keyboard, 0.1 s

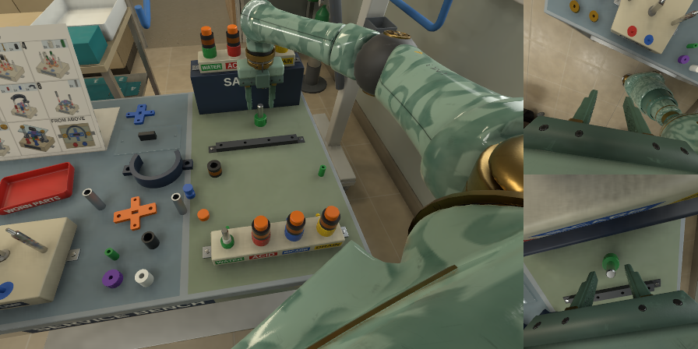R -4 436 593, 0 100 0, 99 0 15, 49. L -491 275 -47, 0 100 0, 95 0 32, 47. Base. Head -39 52. Camera 1358, 0 79 62, 100 0 0

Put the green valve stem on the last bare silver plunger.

R> f14
